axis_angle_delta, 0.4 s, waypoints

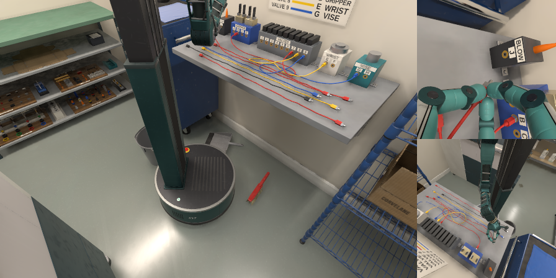R 127 491 972, 18 77 -61, 91 10 40, 4, tips 0 -10 148, 8 5 152, -11 6 150. Base. Camera 162 -794 1391, -5 69 -72, 100 4 -3

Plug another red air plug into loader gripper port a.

position: 3.7 -0.2 -0.8; rotation: -0.01 0.01 -1.00 22.8; gripper: 1.0; thumb: 0.0 2.0 -1.3; index: 0.1 0.0 0.0; middle: 2.9 -1.7 -2.5
base: 0.0 0.0 0.0
